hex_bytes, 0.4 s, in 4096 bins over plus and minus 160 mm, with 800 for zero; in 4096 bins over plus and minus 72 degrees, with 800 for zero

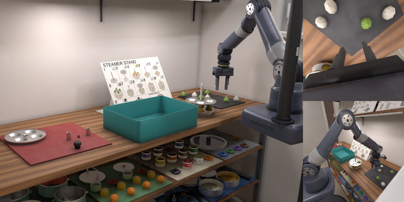R 420 438 2001, 0 100 0, 97 0 25, 46. Base. Camera 543, 1 26 97, 100 -3 0

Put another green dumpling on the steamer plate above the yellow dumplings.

973A4F9A98077F97DF950800800800
